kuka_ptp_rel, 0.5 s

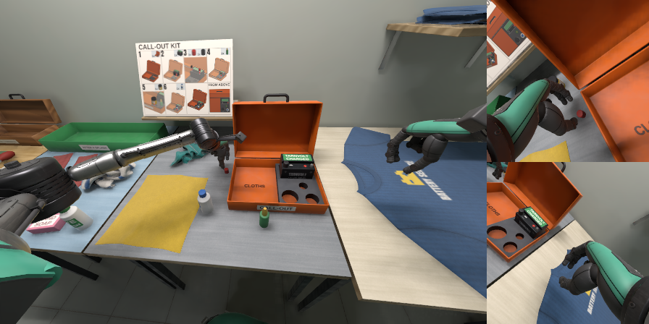R joints 75 68 -53 110 78 -71 15, 534 -249 1000, 0 0 -100, 91 42 0, 24, tips 15 28 124, 23 66 125, 7 67 125, -10 40 66, -21 39 60. L joints 72 56 -72 101 43 -68 61, 590 252 855, 0 -1 -100, -98 -20 0, 36, tips 15 -21 124, 24 -72 126, 6 -72 126, -10 -40 66, -21 -39 60. Torso joints 220. Base. Head 16 33. Camera 152 26 1278, 71 24 -66, 28 -96 -4

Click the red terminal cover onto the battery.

R: PTP_REL {A1 0.03, A2 -0.03, A3 0.00, A4 0.04, A5 -0.04, A6 -0.05, A7 0.06}
R: GRIP(24.4)
L: PTP_REL {A1 -1.27, A2 -0.50, A3 -0.58, A4 0.14, A5 -1.71, A6 0.30, A7 1.43}
L: GRIP(31.5)
L: SET_thumb({thumb_x 0.9, thumb_y -4.1, thumb_z -0.4})
L: SET_index({index_x -0.5, index_y 3.0, index_z -0.5})
L: SET_middle({middle_x 0.0, middle_y 3.2, middle_z 0.2})
